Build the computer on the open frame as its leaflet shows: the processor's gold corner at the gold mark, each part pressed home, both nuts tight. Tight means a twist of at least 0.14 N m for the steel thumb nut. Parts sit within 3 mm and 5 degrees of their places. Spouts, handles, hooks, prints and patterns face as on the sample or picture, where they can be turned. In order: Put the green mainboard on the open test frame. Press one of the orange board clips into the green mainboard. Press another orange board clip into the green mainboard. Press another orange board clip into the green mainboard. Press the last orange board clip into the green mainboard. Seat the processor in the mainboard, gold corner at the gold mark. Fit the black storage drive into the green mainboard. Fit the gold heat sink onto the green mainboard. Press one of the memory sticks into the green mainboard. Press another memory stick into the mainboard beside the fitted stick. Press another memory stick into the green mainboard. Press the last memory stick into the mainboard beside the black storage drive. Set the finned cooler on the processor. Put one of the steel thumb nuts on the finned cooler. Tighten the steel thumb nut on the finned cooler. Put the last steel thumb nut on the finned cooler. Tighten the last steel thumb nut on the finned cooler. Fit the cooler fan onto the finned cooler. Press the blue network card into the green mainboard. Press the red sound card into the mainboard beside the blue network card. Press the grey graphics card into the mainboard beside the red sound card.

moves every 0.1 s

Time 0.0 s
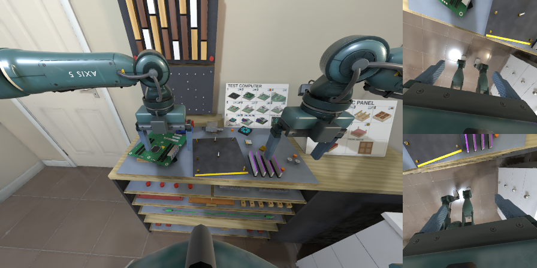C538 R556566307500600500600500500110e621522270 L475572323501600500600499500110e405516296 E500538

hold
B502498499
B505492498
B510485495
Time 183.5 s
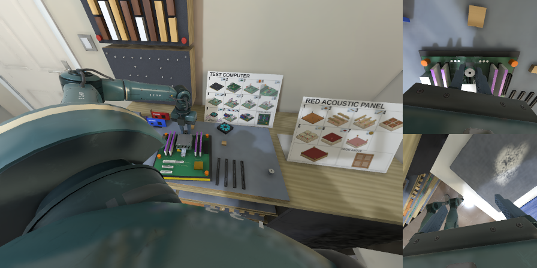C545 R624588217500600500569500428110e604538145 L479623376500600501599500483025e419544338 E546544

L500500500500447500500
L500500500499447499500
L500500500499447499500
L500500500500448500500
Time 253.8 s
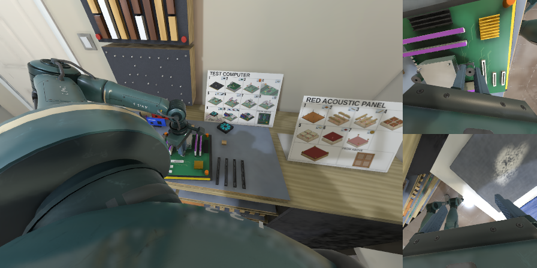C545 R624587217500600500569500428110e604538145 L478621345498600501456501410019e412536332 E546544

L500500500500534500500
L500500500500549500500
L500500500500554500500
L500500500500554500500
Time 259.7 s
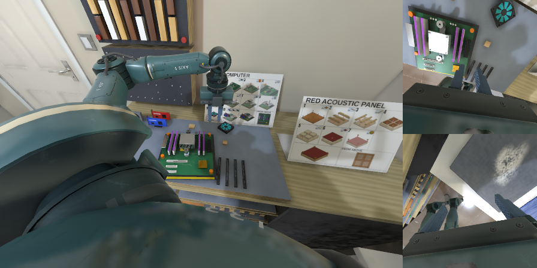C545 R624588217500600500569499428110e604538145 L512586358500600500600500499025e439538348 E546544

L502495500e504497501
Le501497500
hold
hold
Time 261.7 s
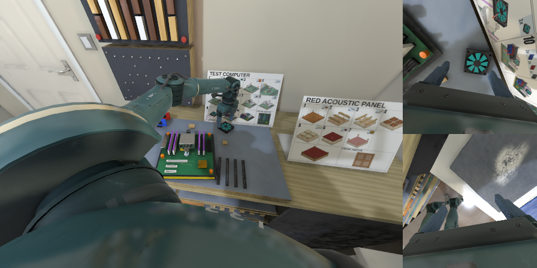C545 R624587217500600500569499428110e604538145 L532623396499600500576501565090e477552350 E546544

L506509510501495500500
L503504505
hold
hold
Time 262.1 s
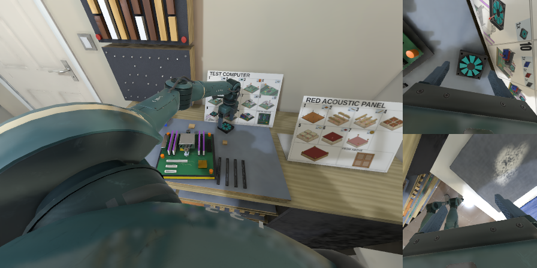C545 R624587217500600500569500428110e604538145 L533626399499600501573500568090e481554348 E546544

hold
hold
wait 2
L501504500
L503509500
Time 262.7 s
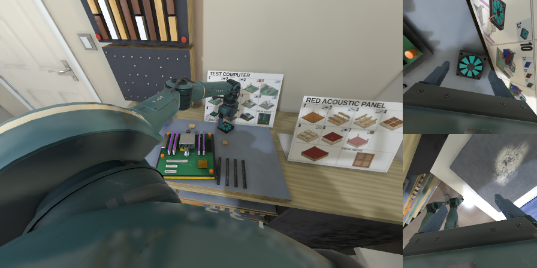C545 R624587217500600500569500428110e604538145 L534627399499600501573500568090e482554348 E546544

L503515500499499499500
L503518501
L502516501
L501512500
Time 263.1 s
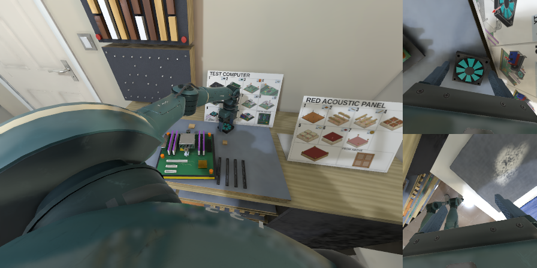C545 R624587217500600500569499428110e604538145 L535634399499600500572500569090e486558346 E546544

L500506500
hold
hold
L500500500500500500460
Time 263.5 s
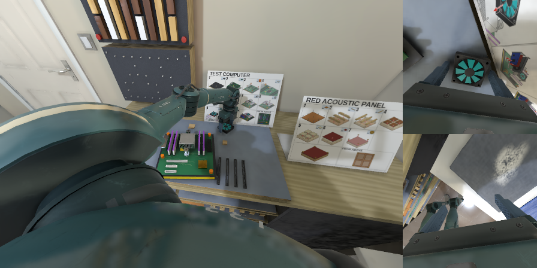C545 R624587217500600500569500428110e604538145 L535635399500600500572500569090e487559346 E546544

L500500500500500500460
L500500500500500500460
L500500500500500500460
L500500500500500500460
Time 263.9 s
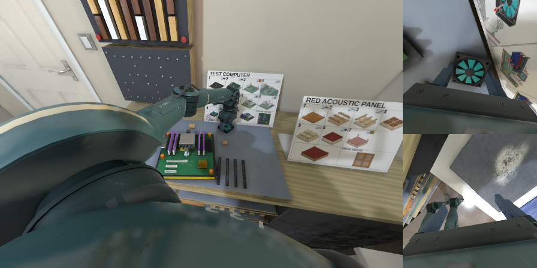C545 R624587217500600500569500428110e604538145 L535635399500600500572500569069e487559346 E546544

L500500500500500500490
L500500500500500500490
L500500500500500500490
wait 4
L500495500
L499489500
L496479498500501500500
L492473495500503500500
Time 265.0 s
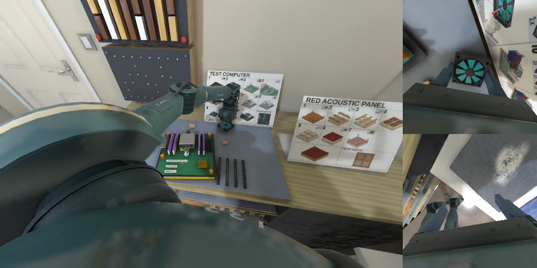C545 R624587217500600500569500428110e604538145 L534630399500600501573500569069e483556347 E546544

L483474489500507500500
L474480483500511500500
L465484477499514500500
L461485473499516500500
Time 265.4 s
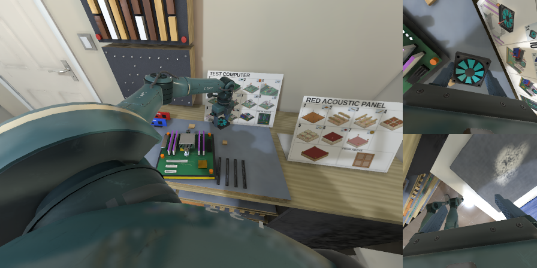C545 R624587217500600500569500428110e604538145 L524621392500600501582500557069e463550351 E546544

L460485472499516500500
L460486472499516501500
L460486473499517501500
L460487473499517500500
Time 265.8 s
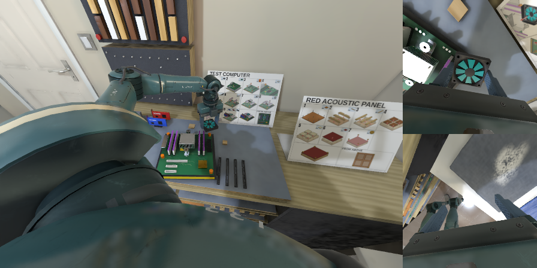C545 R624587217500600500569500428110e604538145 L507614380499600501593500536069e441546348 E546544

L459489472500517500500
L459491472500517500500
L460494473499516500500
L462497475499515500500
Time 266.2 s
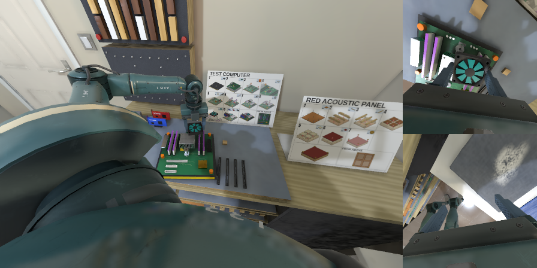C545 R624587217500600500569500428110e604538145 L489610368500600501599500512069e422543340 E546544

L469499479499513500500
L478500485499510500500
L487504491500506501500
L494507496
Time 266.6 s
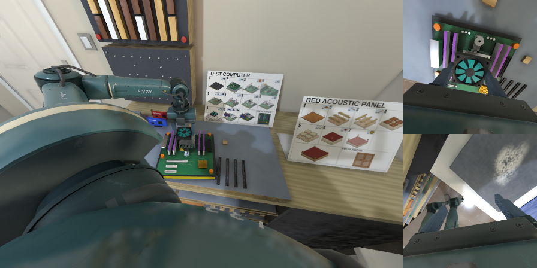C545 R624587217500600500569500428110e604538145 L479611361500600501600500496069e412541332 E546544

L498505499
hold
hold
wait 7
L504500501500499500500
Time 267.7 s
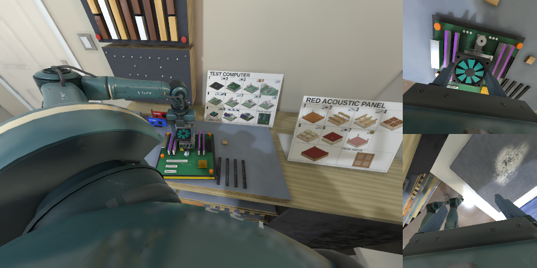C545 R624587217500600500569500428110e604538145 L478612361499600501600501496069e412541332 E546544

L508500501500498499500
L509500501500497499500
L508500501
L505500501500499500500
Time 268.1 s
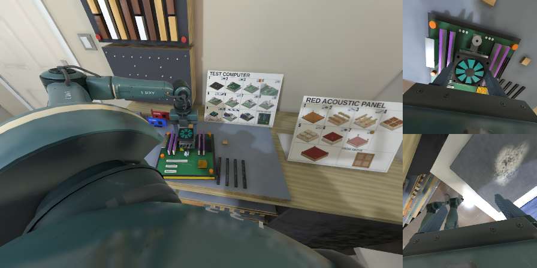C545 R624587217500600500569500428110e604538145 L482612361500600501600500499069e414541334 E546544

hold
hold
hold
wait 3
L500503500
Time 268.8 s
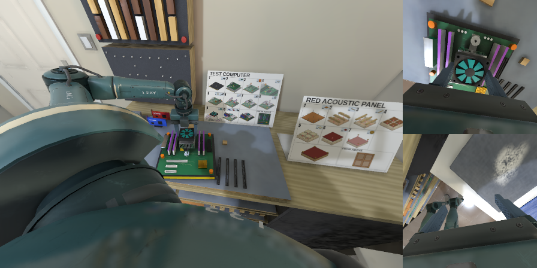C545 R624587217500600500569500428110e604538145 L482612362500600501600500500069e415542334 E546544

L500507500
L500509500
L499510500
L499510499
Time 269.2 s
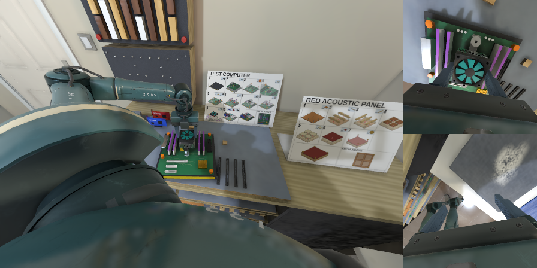C545 R624587217500600500569500428110e604538145 L482615362501600501600499500069e415542335 E546544

L499513499
L499516499499500501500
L499519498
hold
L499520498
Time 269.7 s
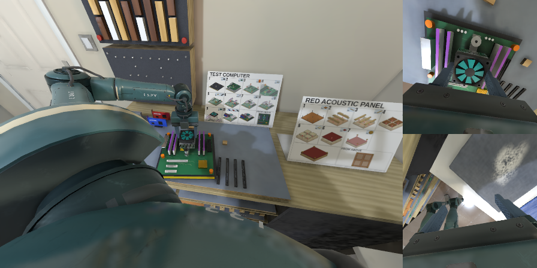C544 R624588217500600500569500428110e604538146 L482615363501600501600499500069e415542336 E546544

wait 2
L499517498
L499513498
L499506498
L499499498
